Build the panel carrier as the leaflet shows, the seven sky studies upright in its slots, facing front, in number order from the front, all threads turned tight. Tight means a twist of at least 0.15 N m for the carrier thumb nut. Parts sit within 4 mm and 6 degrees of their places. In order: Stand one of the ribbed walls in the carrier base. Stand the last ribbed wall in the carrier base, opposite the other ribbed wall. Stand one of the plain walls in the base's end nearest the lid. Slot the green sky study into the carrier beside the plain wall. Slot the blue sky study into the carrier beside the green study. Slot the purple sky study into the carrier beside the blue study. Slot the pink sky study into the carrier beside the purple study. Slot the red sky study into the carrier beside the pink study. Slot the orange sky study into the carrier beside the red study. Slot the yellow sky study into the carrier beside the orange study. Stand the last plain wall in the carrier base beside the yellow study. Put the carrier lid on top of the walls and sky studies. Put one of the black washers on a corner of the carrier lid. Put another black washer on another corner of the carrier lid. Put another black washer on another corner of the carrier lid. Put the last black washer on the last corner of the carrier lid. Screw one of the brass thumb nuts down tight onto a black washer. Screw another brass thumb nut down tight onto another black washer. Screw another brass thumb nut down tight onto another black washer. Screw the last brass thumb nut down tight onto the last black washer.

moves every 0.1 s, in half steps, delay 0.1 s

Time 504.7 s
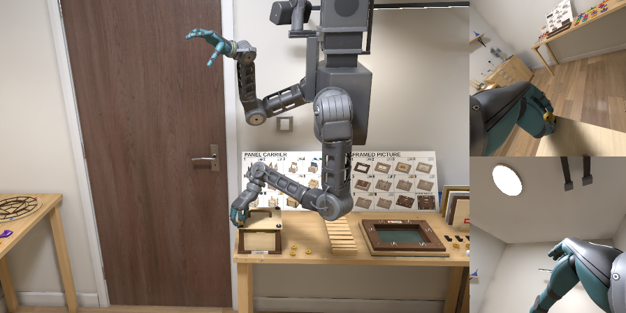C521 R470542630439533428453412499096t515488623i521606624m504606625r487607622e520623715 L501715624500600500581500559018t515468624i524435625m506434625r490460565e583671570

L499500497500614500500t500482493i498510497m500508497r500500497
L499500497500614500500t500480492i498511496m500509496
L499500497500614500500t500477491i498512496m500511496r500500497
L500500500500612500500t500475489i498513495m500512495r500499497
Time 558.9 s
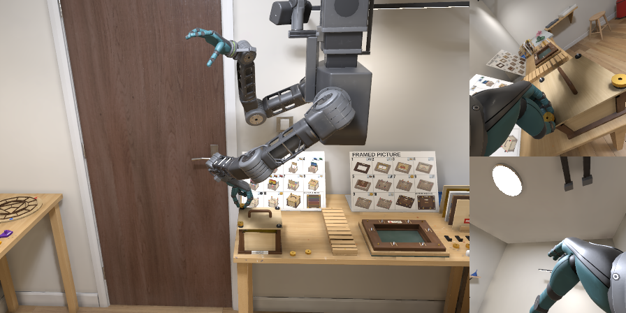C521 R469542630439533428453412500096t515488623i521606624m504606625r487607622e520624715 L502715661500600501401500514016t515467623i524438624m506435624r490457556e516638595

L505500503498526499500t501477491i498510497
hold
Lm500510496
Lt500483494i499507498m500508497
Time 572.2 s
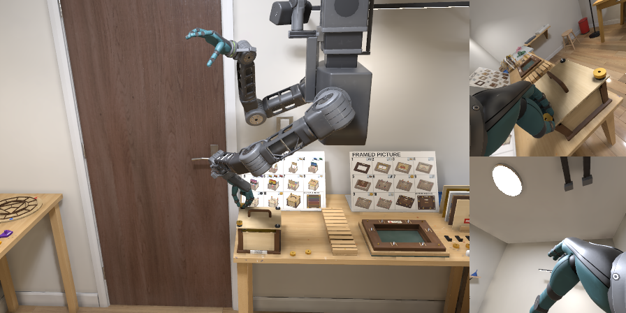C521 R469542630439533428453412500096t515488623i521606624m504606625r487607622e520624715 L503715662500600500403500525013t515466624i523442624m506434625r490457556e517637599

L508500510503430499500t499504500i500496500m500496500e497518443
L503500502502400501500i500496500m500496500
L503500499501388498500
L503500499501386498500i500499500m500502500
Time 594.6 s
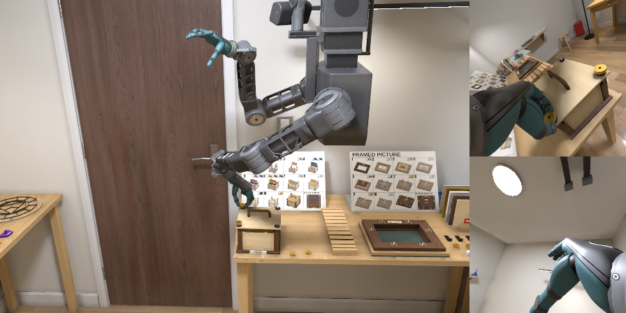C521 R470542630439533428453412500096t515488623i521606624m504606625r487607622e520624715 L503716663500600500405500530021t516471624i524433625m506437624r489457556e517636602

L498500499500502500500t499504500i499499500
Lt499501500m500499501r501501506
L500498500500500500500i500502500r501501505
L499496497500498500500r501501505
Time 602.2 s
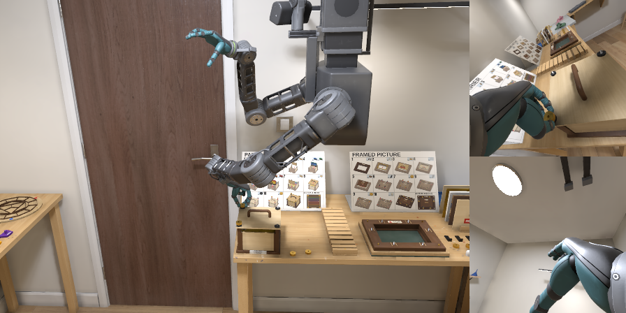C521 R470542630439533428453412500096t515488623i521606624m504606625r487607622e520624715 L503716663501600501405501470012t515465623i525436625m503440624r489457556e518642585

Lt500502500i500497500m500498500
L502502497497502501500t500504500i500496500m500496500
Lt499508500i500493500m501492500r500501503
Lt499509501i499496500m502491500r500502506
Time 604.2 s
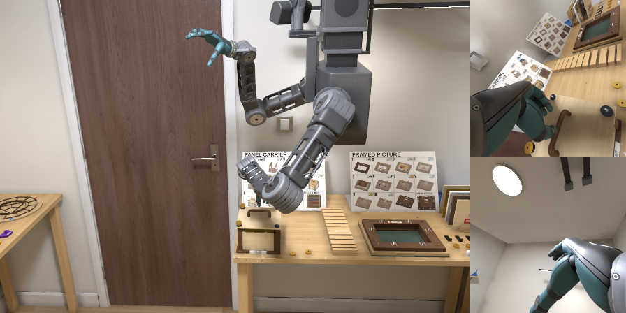C521 R470542630439533428453412500096t515488623i521606624m504606625r487607622e520623715 L528703639488599509436499423028t514475624i524432625m506432625r490460566e537642533

L556502449506464506500
L555506450506464506500
L557514451506466509500
L555522450504466508500
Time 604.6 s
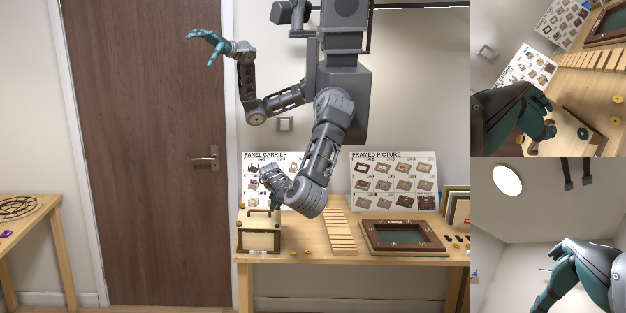C521 R470542630439533428453412500096t515488623i521606624m504606625r487607622e520623715 L538704630482598509456500410028t514475624i524432625m506432625r490460566e549638521

L554532452504464508500
L553544454503464509500
L550562459502470508500
L537582467500478507500
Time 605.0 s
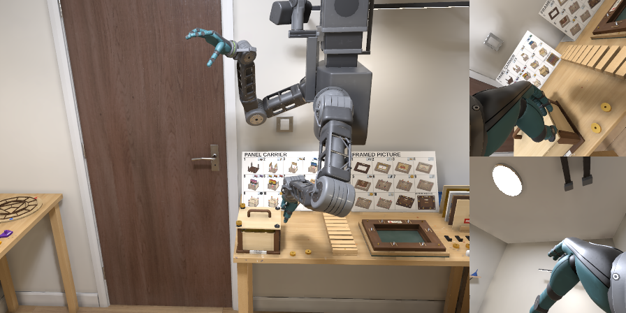C521 R470542630439533428453412500096t515488623i521606624m504606625r487607622e520623715 L551714619473596505482500402028t514475624i524432625m506432625r490460566e570634511

L525596478501484506500
L520602485501486503500
L515592488501490503500
L508578491501494503500
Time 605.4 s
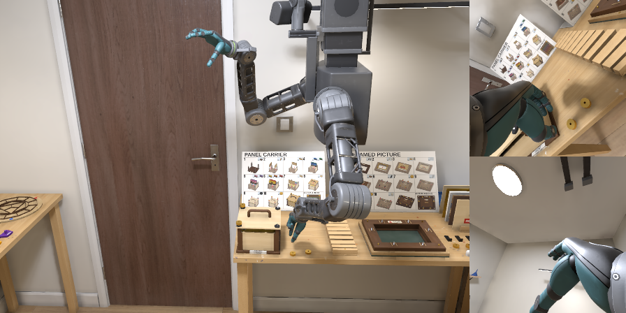C521 R470542630439533428453412499096t515488623i521606624m504606625r487607622e520623715 L555732615470596503492500400028t514475624i524432625m506432625r490460566e578638513

L503552495
L501526498
hold
L500502500
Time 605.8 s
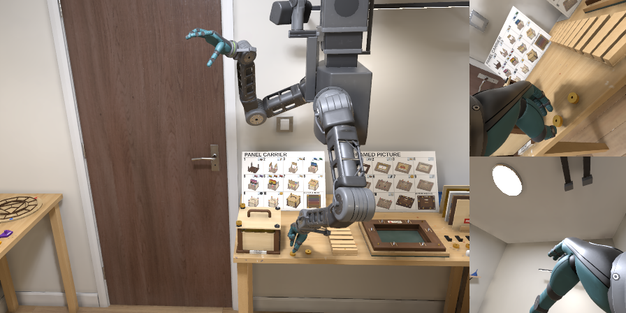C521 R470542630439533428453412500096t515488623i521606624m504606625r487607622e520623715 L556741614469595503494501400028t514475624i524432625m506432625r490460566e582643517

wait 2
L497500501
L498508503
L497518505497498501500
L498524506
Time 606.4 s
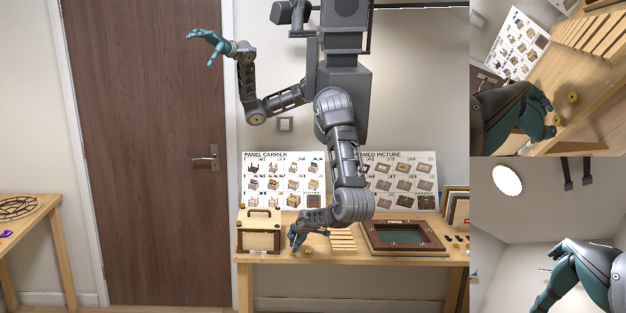C521 R470542630439533428453412500096t515488623i521606624m504606625r487607622e520623715 L556742614469595502494501400028t514475624i524432625m506432625r490460566e582644518

L499524504
L499522502
L499518502
L500512500
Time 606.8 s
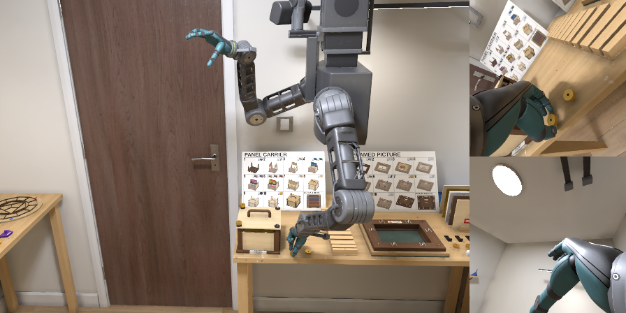C521 R470542630439533428453412500096t515488623i521606624m504606625r487607622e520623715 L555747615469595501494499400028t514475624i524432625m506432625r490460566e583647521

hold
hold
Lt501496501i500503501m500504501
hold
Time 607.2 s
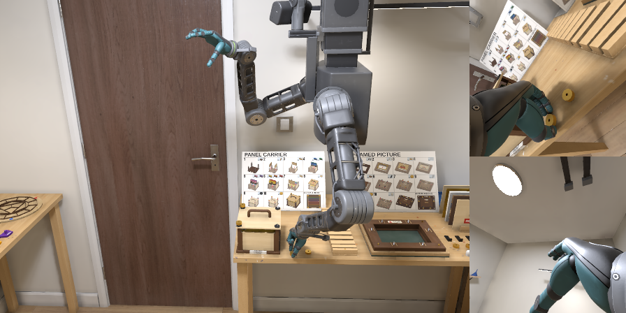C521 R470542630439533428453412500096t515488623i521606624m504606625r487607622e520624715 L555747616469595502494500400027t515474624i524433625m506433625r490460566e583647521

Lt500495500i500503500m500505500
Lt500495499m500503499
Lt501485496i499507498m500507497r500500498
Lt502477492i499512497m499511495r500500497
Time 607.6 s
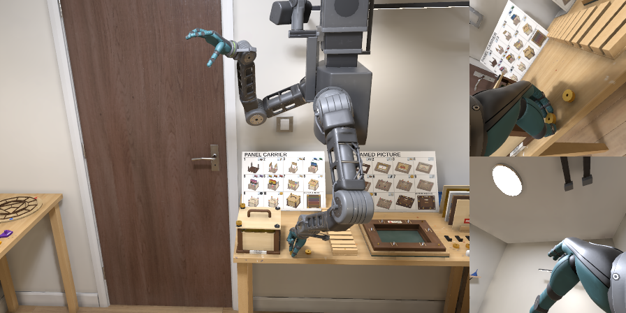C521 R470542630439533428453412500096t515488623i521606624m504606625r487607622e520624715 L555747616469595502494500400020t515470624i524435625m506436626r490460566e583647521

Lt502475490i498515496m499513494
Lt502477491m499513494r500500497
Lt502479492i498513496r500500497
Lt502480493m500512495
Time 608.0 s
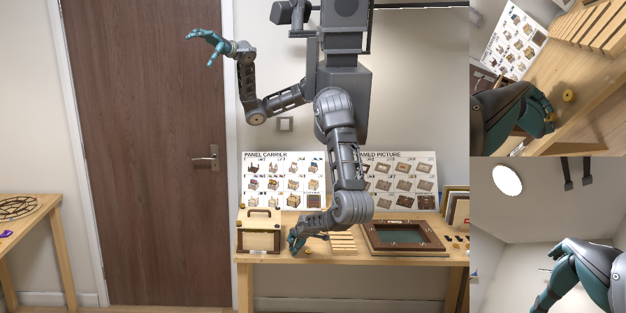C521 R470542630439533428453412500096t515488623i521606624m504606625r487607622e520623715 L555747616469595502494500400016t515467624i523435625m505438625r490460562e583647521

Lt501482493i499512496m501510496r500500497
Lt501485495i499510497m501508497
L499500494t500486495i499509497m500507497r500499497
L500492493t500487496i499508498
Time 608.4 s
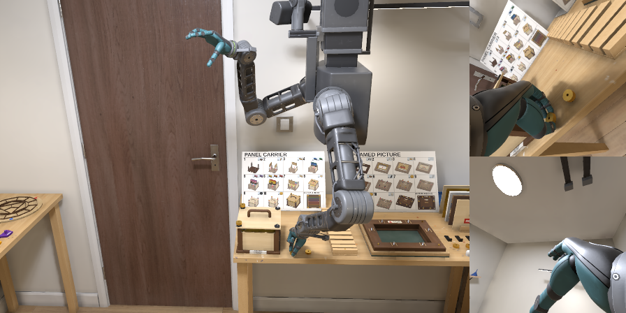C521 R470542630439533428453412500096t515488623i521606624m504606625r487607622e520624715 L555747616469595502494500400016t515468624i524436625m506438625r490459559e583647521

L503478492i499509497r500499498
L503460495t501492498i499507498m500503499r500499498
L501438496500496500500t502492498r500499499
L497418498500490500500i498507498r500499499
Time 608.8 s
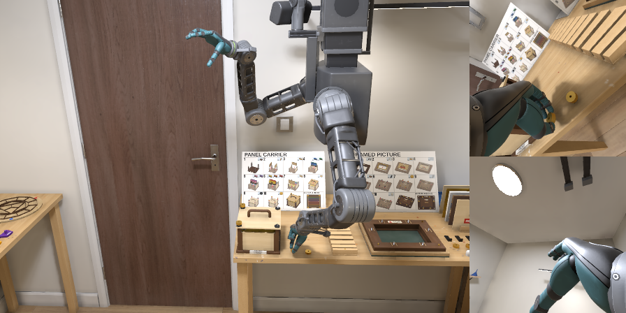C521 R470542630439533428453412500096t515488623i521606624m504606625r487607622e520623715 L556741614469595501495499400016t514468624i524436625m506439624r490458556e583645519

L496406502500482500500r500499500
L493402503500474500500t502490497
L492408504500466500500t502488497i499508498
L489420505499462502500t503486496i499509497m500504499e549490499
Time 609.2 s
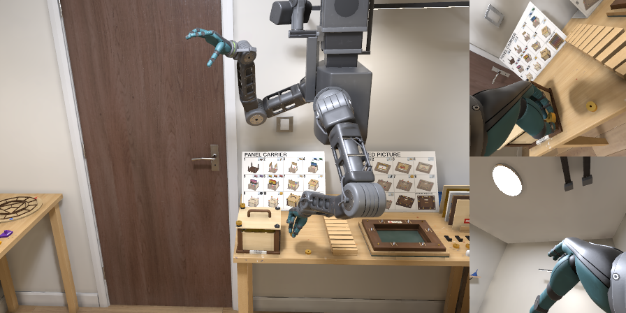C521 R470542630439533428453412500096t515488623i521606624m504606625r487607622e520623715 L554719615470595495513499401016t514468624i524436625m506439624r490457556e591637513

L489438505501460503500t503486496i498510497
L488456504501460503500i498511497m500506498
L491476503500460500500t502487496m500505498
L489488505500460500500t502488497i498510497
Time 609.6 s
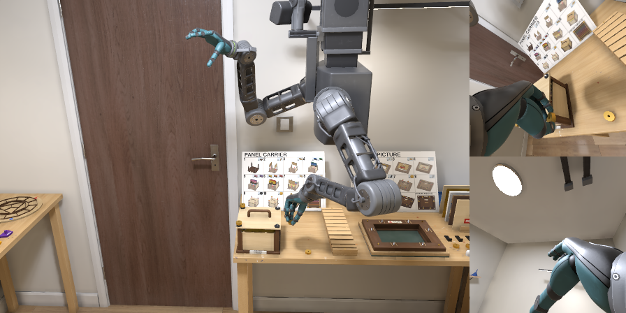C521 R470542630439533428453412500096t515488623i521606624m504606625r487607622e520623715 L552709615472595487541500409015t515468624i524436625m506439625r490457556e602638517

L488494504500462500500t501494498i499506498m500501499
L488496504500462500500t501494499m500501500
L488498504499460502500t501495499m501500500
L489498505499460502500t501494498i499507498
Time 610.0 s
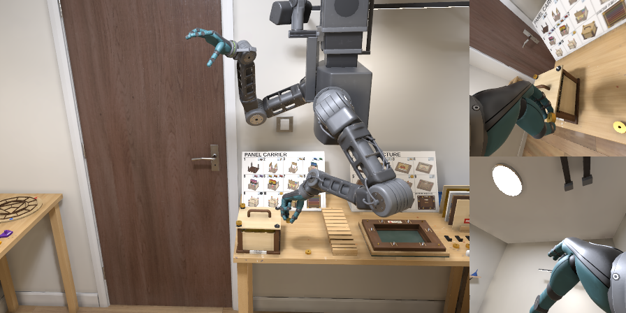C521 R470542630439533428453412500096t515488623i521606624m504606625r487607622e520623715 L550708616476595481563500422016t515469624i524436625m506439625r490457556e611642524

L489498505500462500500t502492498m500501500
L488498504500462500500t502494499i499506499m500501500
L488498504499462502500t502494499e536520561
L489500505499460502500e531518562
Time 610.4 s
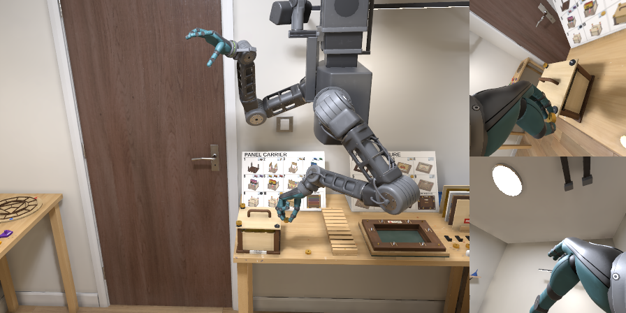C521 R470542630439533428453412500096t515488623i521606624m504606625r487607622e520623715 L548708616483595474582500443016t515469624i524436626m506439625r490457556e622646537

L488500504500460500500t501495499i499505499m500499500r500500501e529516565
L488500504500462500500t501496499i499504499r500501502
L489500502500462500500t501497499r500501503
L489500502500462500500
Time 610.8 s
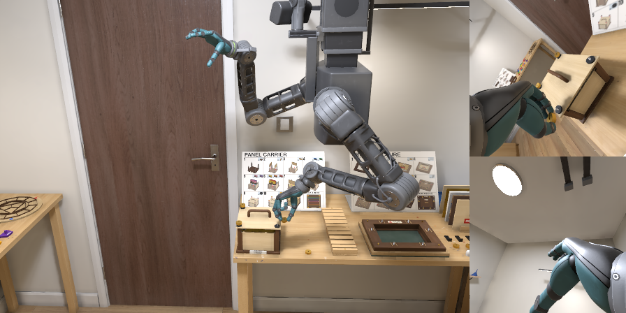C521 R470542630439533428453412500096t515488623i521606624m504606625r487607622e520623715 L545708617492595470596500472017t515469624i524436626m506439625r490458558e629650554

L488502504500462500500t501498500i499503499r500501502e494524549
L488502504500460500500t501496499i499504498r500501502e470534530
L486502503500460500500e457538521
L488504504500462500500t501495499i500505499e457534521
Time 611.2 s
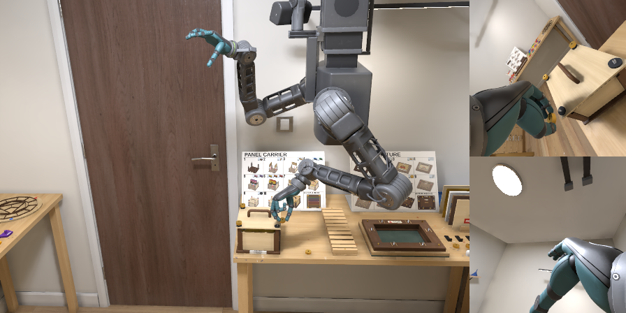C521 R470542630439533428453412500096t515488623i521606624m504606625r487607622e520623715 L543708617501595469600500501018t515470624i524436625m506439625r490459561e625656562

L488508504500468500500t501493499i499506499m500501500e459530518
L492510502500474500500t501491498i499507499m500502500r500499498e465524513
L496510502500484500500t501492498i499507498e472516503
L499508502t501494498i499505498m500501500r500499498e478510493
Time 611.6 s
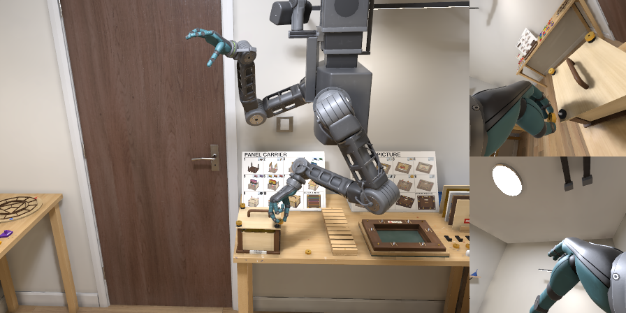C521 R470542630439533428453412500096t515488623i521606624m504606625r487607622e520624715 L541710618506595469598500520016t515469625i524436626m506439625r490458560e619660564

L500506500t501496499i499505499m500499500e480506487
L500504500i499504499e483506486
Lt501496499r500501501
Lt501497499r500501502
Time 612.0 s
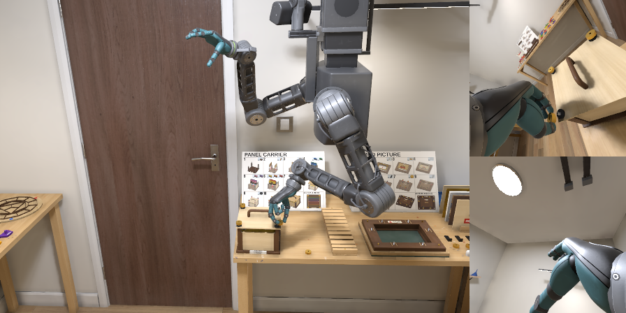C521 R470542630439533428453412500096t515488623i521606624m504606625r487607622e520623715 L541711618506595469598500521017t515469624i524436626m506439625r490458558e614662562

Lt501498500i500503499m500501500r500501503
hold
Lt501496499i499504499m500502499
L497494505492500502500t501495499i499504499m500501499
